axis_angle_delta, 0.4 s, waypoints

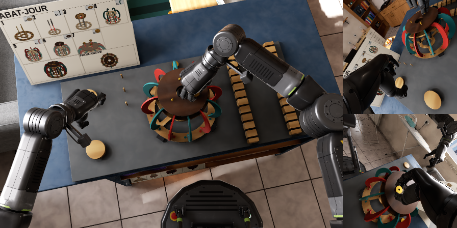R 467 122 215, -1 0 -100, -60 80 0, 17, tips 14 30 124, 24 60 125, 6 63 125, -10 43 56, -22 42 51. L 405 434 212, 0 0 -100, -84 54 0, 41, tips 16 -9 117, 15 -86 118, 6 -43 74, -10 -41 66, -22 -39 59. Base. Camera 138 190 1165, 27 1 -96, 0 -100 -1

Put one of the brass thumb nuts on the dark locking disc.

right position: -0.1 0.0 -0.2; rotation: 0.35 -0.52 -0.78 0.2; gripper: 0.2; thumb: 0.1 1.1 -0.3; index: -0.1 -0.5 -0.2; middle: 0.0 -0.5 -0.2; ring: 0.0 -0.1 0.1; little: 0.1 0.0 0.0
left position: 0.0 0.0 0.0; gripper: 4.1; thumb: 0.1 -0.1 -0.1; index: 0.0 0.0 0.0; middle: 0.0 0.0 -0.1; ring: 0.0 0.0 0.0; little: 0.0 0.0 0.0
base: 0.0 0.0 0.0
